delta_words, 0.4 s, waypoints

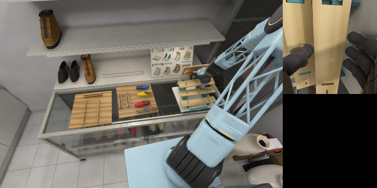R 446 790 709, -7 94 35, -16 -35 92, 61, tips 0 -43 176, 30 41 178, 0 41 178, -30 41 178. Base. Head -12 53. Camera 1870, 0 80 60, 100 0 0

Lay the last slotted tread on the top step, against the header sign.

R right 8 up 13 near 9 tipaway 19 tipleft 3 open 1t500500500i500500500m500500500r500500500
